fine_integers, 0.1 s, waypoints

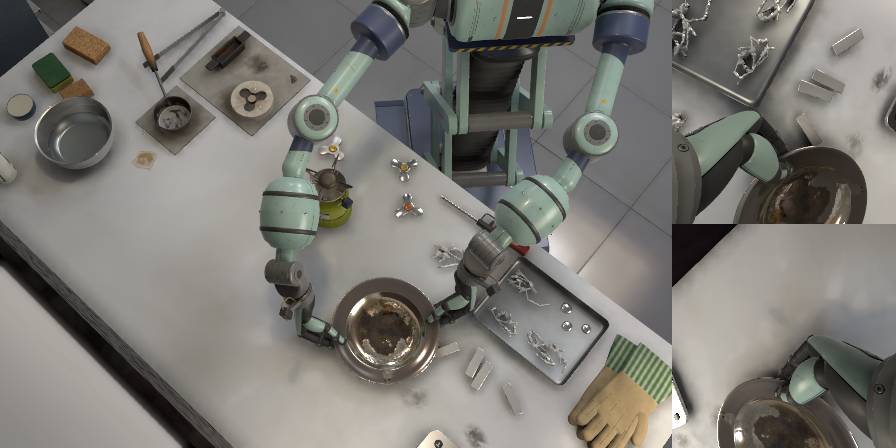R 711 -434 803, 44 80 -41, 10 -50 -86, 0, tips 15 38 125, 21 53 125, 4 50 126, -13 47 122. L 677 -222 800, 41 -82 -40, -5 -45 89, 0, tips 15 -39 124, 21 -54 125, 4 -50 126, -13 -47 122. Camera 1099 -419 2404, -38 0 -92, 6 100 -3
71134,-43384,80257,-20279,1666,-5359,0,1458,3823,12453,2119,5332,12538,361,5003,12575,-1285,4703,12172,67728,-22159,79983,19965,2143,4634,0,1466,-3890,12359,2059,-5378,12487,371,-5041,12560,-1294,-4723,12182

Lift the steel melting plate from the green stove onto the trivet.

71116,-43623,79900,-20264,1662,-5345,0,1439,4659,12196,2040,4777,12359,398,4790,12422,-1249,4563,12104,67706,-22199,79601,19966,2126,4635,47,1426,-4656,12092,2014,-4957,12352,405,-4852,12423,-1266,-4613,12128
